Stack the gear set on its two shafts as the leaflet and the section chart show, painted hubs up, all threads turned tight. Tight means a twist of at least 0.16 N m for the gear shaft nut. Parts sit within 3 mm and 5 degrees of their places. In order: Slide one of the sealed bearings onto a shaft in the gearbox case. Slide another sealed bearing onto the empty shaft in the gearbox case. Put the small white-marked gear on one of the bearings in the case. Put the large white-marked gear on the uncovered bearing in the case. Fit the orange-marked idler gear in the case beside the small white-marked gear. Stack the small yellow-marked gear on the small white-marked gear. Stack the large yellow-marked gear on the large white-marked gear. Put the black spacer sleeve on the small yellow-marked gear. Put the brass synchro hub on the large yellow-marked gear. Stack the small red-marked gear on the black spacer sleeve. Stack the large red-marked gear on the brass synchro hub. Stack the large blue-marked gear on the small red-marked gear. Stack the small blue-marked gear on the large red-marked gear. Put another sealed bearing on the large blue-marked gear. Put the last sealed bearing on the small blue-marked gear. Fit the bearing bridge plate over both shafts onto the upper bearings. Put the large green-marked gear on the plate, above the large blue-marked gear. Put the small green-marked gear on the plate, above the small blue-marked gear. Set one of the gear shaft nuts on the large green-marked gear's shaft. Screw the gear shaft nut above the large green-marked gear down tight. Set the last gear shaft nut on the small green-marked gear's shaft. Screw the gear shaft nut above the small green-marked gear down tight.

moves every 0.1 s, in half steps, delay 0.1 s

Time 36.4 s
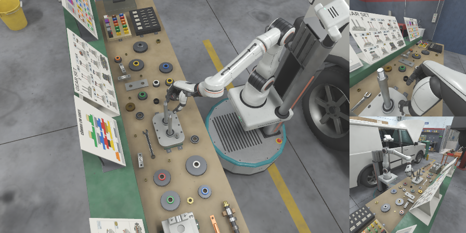C559 R496788444459588477451501587033t521529676i522604678m508562605r486557594l470556584e623712493

R474500599500496500500
R471502599501496502500
R471504596501496502500
R473504592501496502500
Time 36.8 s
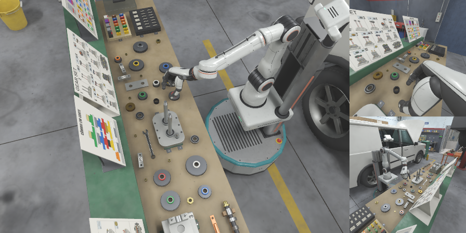C559 R491789466461588474447501585033t521529676i522605678m508562605r486557594l470556584e630712496

R476506585
R478508573504500502500
R482512558503500500500
R488514537501500502500
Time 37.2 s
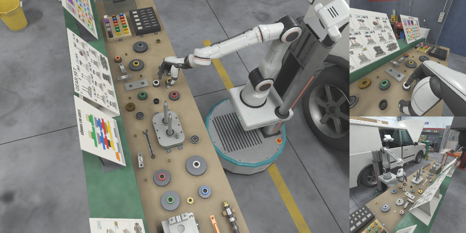C559 R486790484462588473444501583033t521529676i522605678m508562605r486557594l470556584e631712496

R495512522
R499506511
R500502503
R500500500
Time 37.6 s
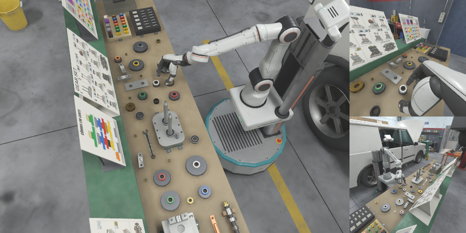C559 R484793490461588473444500583033t521529676i522605678m508562605r486557594l470556584e630712495

hold
hold
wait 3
R499500498
hold
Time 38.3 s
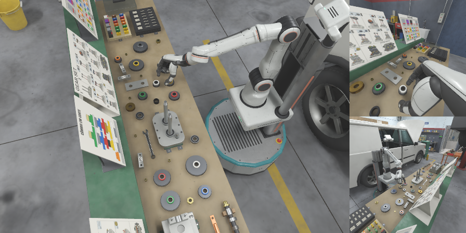C559 R484793490461588474444500583033t521529676i522605678m508562605r486557594l470556584e630712495

hold
R503498500
hold
R494504505
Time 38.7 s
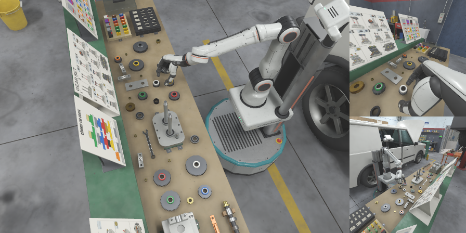C559 R484793489461588474444500583033t521529676i522605678m508562605r486557594l470556584e630712495

R480514510t501505500i500495500m500500499r500500498l500500499
R471528515t500501500i499498500m500500501r500499500l500499500
R465544520t500503500i500496500m500501500r500500499
R468550518t501509499i501490498m500500497r500500497l500500498
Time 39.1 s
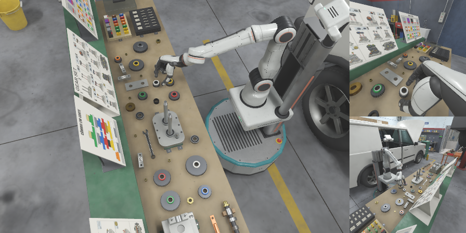C559 R479797492462588474444500583029t521531676i522602678m509561605r486557594l470555584e625711494

R479550512t500501500i500497500m500501500r500501500l500501500
R491540505t500498500i499502500m500500502r500500501
R497528502t499495501l501500502
R501516502
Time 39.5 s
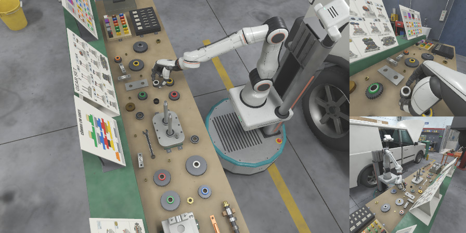C559 R475808494461588473444500583027t522533676i522600678m509562605r486557593l469556584e617712494

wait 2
R500504500t498498500
hold
Rt499506500i500495500
Rt499511500i500490500
Ri500489500
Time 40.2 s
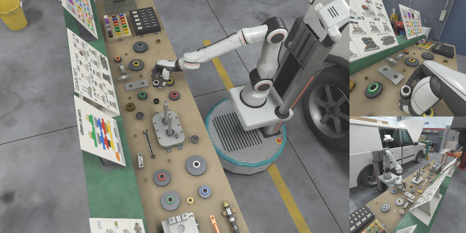C559 R475808494461588473444500583028t522532676i522601678m509562606r486557594l470556585e616712494

hold
Rt499503499i500497499m500500499r500500499l500500499
Rt499508497i501492497m500499495r500500496l500500496
Rt500513496i502488496l501500496
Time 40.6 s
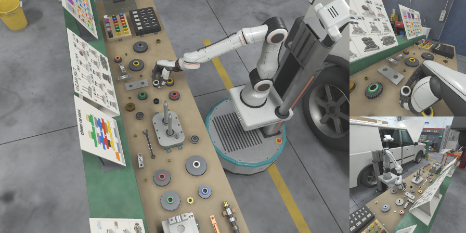C559 R474808494461588474444500583019t523538677i522595678m509562605r486557593l470556584e616712494

Rm500500495r500500496l501501496
R501502502t499515497i501487497m500500495r500500496l501501496
R501500502r500500496
R503492500m500500496r500501496l500501497
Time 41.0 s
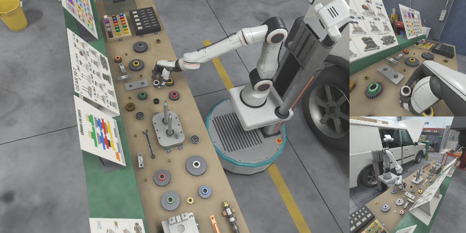C559 R475808494461588473444500583017t523539676i522593677m509561598r486557587l470557579e616712494

R504480499i502487497m500500496r500501496l500501497
R513460490t501512497i502489497m500500496r499501496l500501497
R529448475500502500500t502513497i502487497m500500496r499501496l500501497
R541442455t501511497i501489497m500501496l500501497
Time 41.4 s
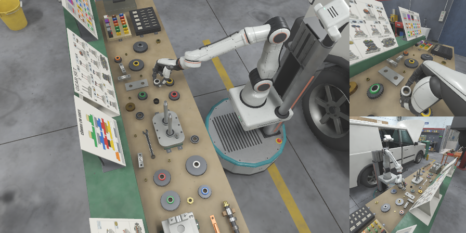C559 R476803493461588474445500583017t522540676i522594678m509561593r486558583l470558575e619712494

R543442435502504499500t501513497i501487497r500502498l500501498
R543442423502506499500t501514497m500502498
R541442417499508498500r500502499
R537442415499508498500i502486497r499502499
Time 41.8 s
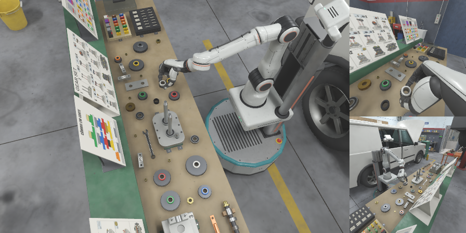C559 R486790478459588477449499586018t522540676i521594678m509563589r486560580l469559573e629712495

R536442413499508498500
R537442415498508497500
R536440413498510497500
R535440412499510498500
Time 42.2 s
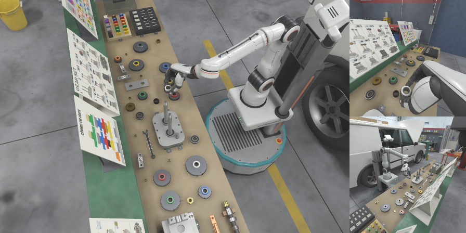C559 R494777459457588480456499590018t522540677i521594678m509564589r485561580l469559572e629712496

R532444414499510498500
R529444414498510497500
R528442412498508497500
R525442409499508498500
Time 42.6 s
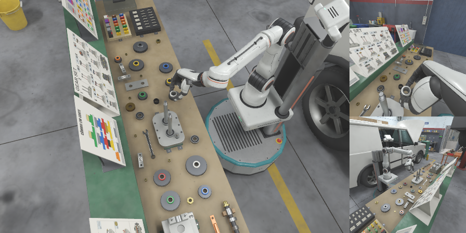C559 R500764440456588484464499593018t522540677i521594678m509564589r485561580l469559572e623712492

R519442408499508498500
R508446410497506500500
R492450415497506500500
R476464427
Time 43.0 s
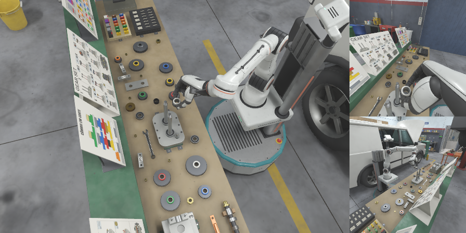C559 R503752420455588486470500595018t522540677i521594678m509564589r485561580l469559572e613714479

R464480442500502500500
R466494463498500501500
R477506480
R491506495
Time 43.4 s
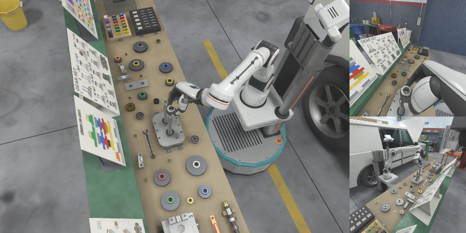C559 R496749409456589488472499596018t522540677i521594678m509564589r485561580l469559572e602720465

R499502498
R501498502
hold
hold
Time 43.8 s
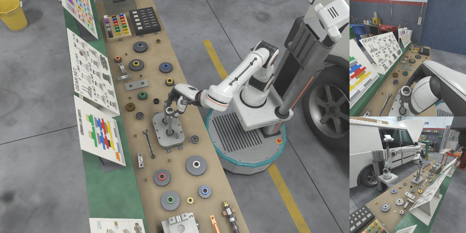C559 R495750408455588487472500596018t522540677i521594678m509564589r485561580l469559572e602720464

hold
hold
hold
R502496506
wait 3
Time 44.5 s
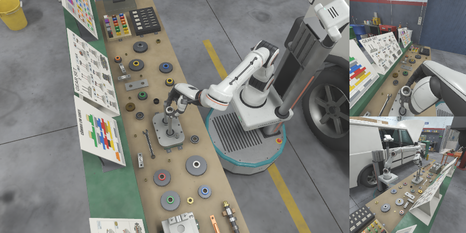C559 R495750409455588487471500596018t522540677i521594678m509564589r485561580l469559572e602720465

R501504504
R499512506
R501516504
R501516504
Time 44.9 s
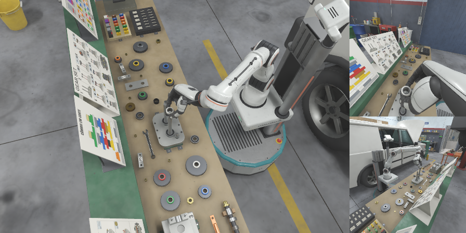C559 R495752409455588487471500596018t522540677i521594678m509564589r485561580l469559572e602720465

R502518503
R502522503
R502520503
R501518504
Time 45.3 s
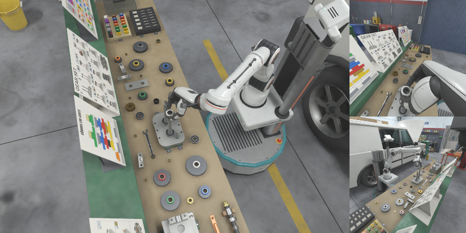C559 R495757409455588487472500596018t522540677i521594678m509564589r485561580l469559572e603719466

R501528504
R502548503
R502568503
R502580503
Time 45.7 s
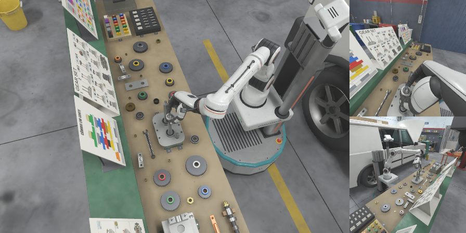C559 R495766409455588487472500596018t523539677i521593678m509564589r485561580l469559572e604719467

R501586504
R502588503
R502578503
R502564503
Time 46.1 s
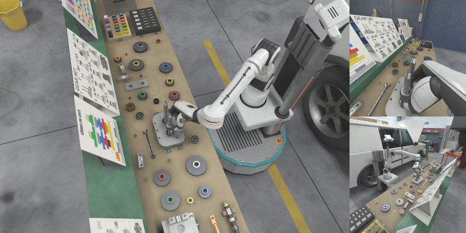C559 R495786409455588487472500596018t523539677i521593678m509564589r485561580l469559572e604719467

R502550503
R502536503
R501522504
R501512504t501511497i502490497
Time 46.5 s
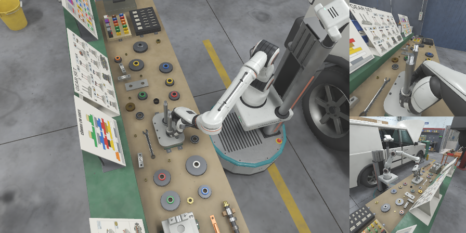C559 R495796409455588487472500596018t523539677i521593678m509564589r485561580l469559572e603720465

R502504503t500504499i501497499
Rt500499500i500501500
Ri499502500
Rt499498500i499502500
Rt500498500i500502500
Rt499495500i500505500m500499502r500499502l500499502
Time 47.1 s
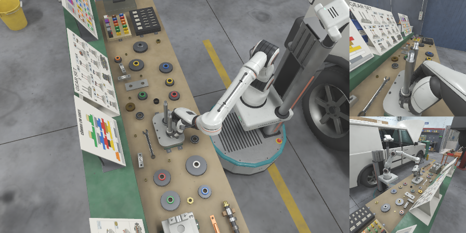C559 R495797409455588487472500596021t523537677i521595678m509564589r485561580l469559572e602720465

Rm500500503r500500505
R500498503m500497510r500498505l501497507
Rt499499500m500499512r501495506l501499504
Rm500499510r500497506l502497505
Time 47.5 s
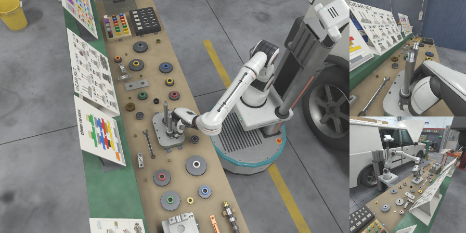C559 R495797409455588487471500596028t522532677i521600678m509562593r485560584l469557575e602720465

R501498502m500500503r500498505l501498504
Rm500500503l501498504
Rr500500503
Rl500501502
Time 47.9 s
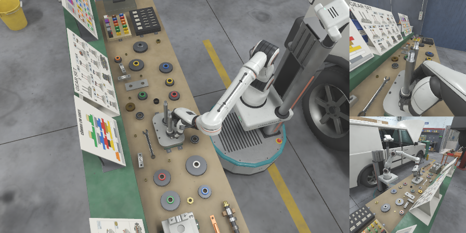C559 R495798409455588487471500596028t521532677i521601678m509561602r486556590l470554582e602720465

R502496503m499501502r500501502
R505482503r500501502l500501502
R512466506
R529452511
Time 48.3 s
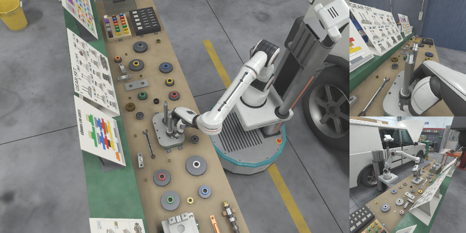C559 R496795409455588487471500596028t521532677i521601678m509561605r486557593l469555584e603720465

R545448508i500499500
R559460481
R567478450t500497500i500502500
R564492429502498499500t500492500i500508500
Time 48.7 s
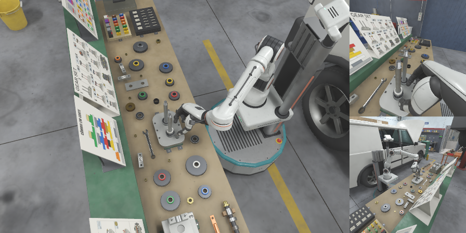C559 R507786407455588486471500596028t521532677i521601678m509562605r486557594l469555585e608717469

R559502420t500486500i500513500
R556508415500498500500t500483500i500516500
R552510414500496500500t500482500i500517500
R550510415t500482500i500517500
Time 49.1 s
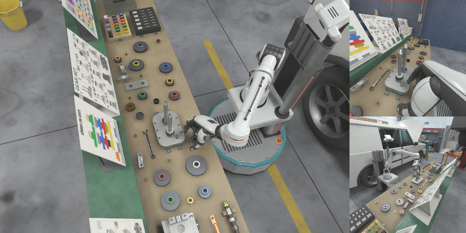C559 R519786388455588487470499595052t521516677i521617678m508562606r486557594l469555585e609720460

R548512416t500484500i500516500
R545514419497498500500
R542514427497496500500
R536514439
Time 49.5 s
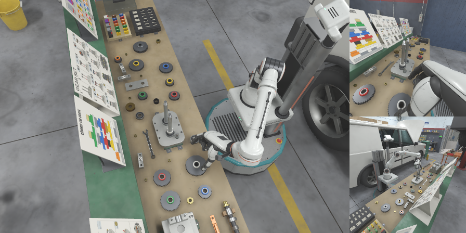C559 R529789370455588486469499595080t521498677i521635678m508562606r486557594l469555585e608727447

R527514451
R520516467
R512514483
R505506493
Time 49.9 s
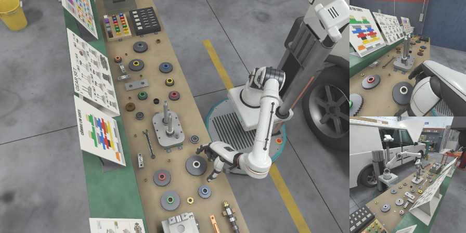C559 R534793360455588486468499595080t521497677i521636678m508562606r486557594l469555585e609733438

hold
hold
hold
hold
R490508513t500499500
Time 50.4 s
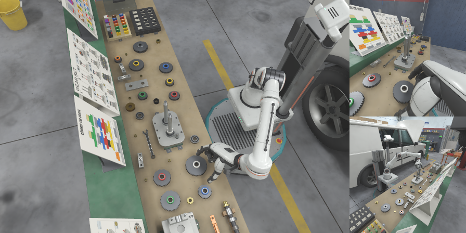C559 R535793359455588485468500595080t521497677i521636678m508562606r486557594l469555585e609734438

R480520523t500504501i500496501m500500499r500500499l501500499
R475536530t500501500i500499500m501500500r500499500l501500500
R475546533t500502500i500498500r500500499
R481548525t500506501i500494501m500500497r500500497l500501498
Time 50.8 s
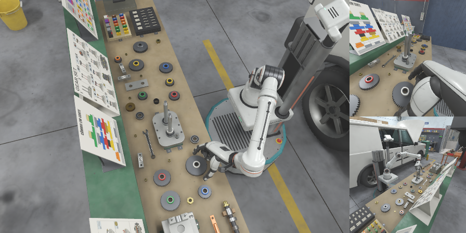C559 R530799364455588485468500595077t521499677i521633679m509562605r486557594l470555584e608732440

R490544516t500513501i500487501m500499495r500500496l501500496
R497532510t500498500i500501500m500500501r500500501l500500501
R499520506t500499500i500501500m500500501r500500501l500500501
R501512502t500492499i500506499m500501503r500500503l500500503
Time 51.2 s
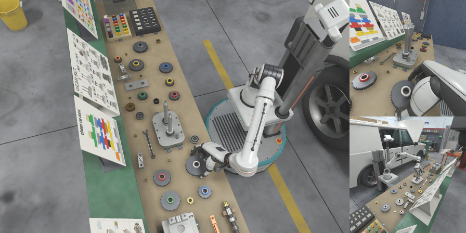C559 R528808367455588485468500595070t521504678i521629679m509561604r486557592l470555583e607731442

Rt499499499i500500499r500500501l500500501
Rt499505500i500494500m500500497r500501498l500500498
Rt499512501i500487501m500500495r500500496l501500496
Rt499516501i500484501r500500496l501501496
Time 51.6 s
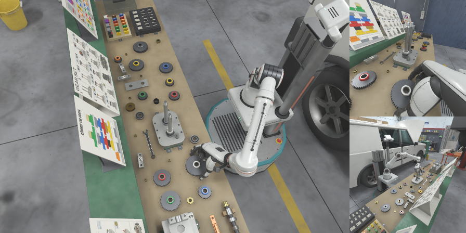C559 R528809367455588484468500595072t523502677i522629679m509562603r486557592l469556583e607731442

Rt499524500i501476500m500500495r500500496l501501496
Rt499527499i501472499m500500496r500500496l501501496
R501502502m500500496r500501496
R501500502t499526498i501471498m500500496r500501496l500501497
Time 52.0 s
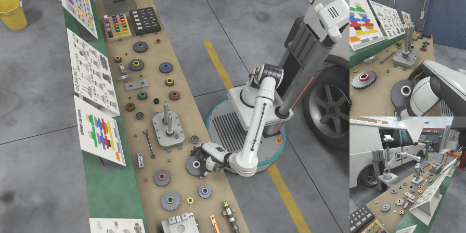C559 R528809367455588485468500595065t524508678i522626679m509562597r486557586l470557578e607731442

R502490503t499526498m500500496r500501496l500501497
R505476503m500500496r499501496l500501497
R509456508i502473499m500501496r499501497l500501497
R514440514t504528499r499502498
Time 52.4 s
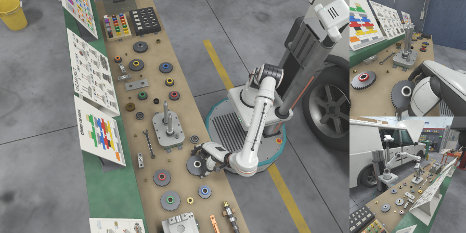C559 R528807367456589485468500595065t520507677i521624679m509562592r486558582l470558574e607731442

R523426525
R529422533
R525416544m500501499r500502499l500501499
R518412555500500500500
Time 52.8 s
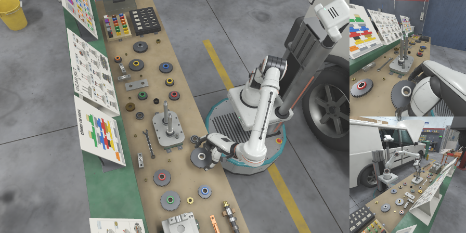C559 R533792373456588485467500595065t521507677i521625679m509563590r486560580l469559573e610726449

R501412566500496500500
R484414574500490500500
R469418578502482499500
R461420577503476500500
